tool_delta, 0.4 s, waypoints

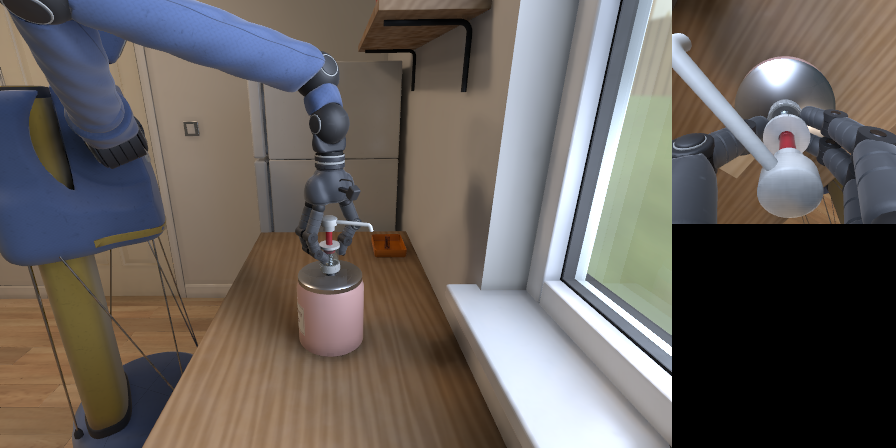R -16 323 732, -1 100 0, -83 -1 -56, 30, tips 0 -27 176, 15 26 177, -15 26 177. Base. Camera 548, 0 34 94, 100 1 0

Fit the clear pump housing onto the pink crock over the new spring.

R501501504500500592485t500528489i500479492m500478492 B500500500
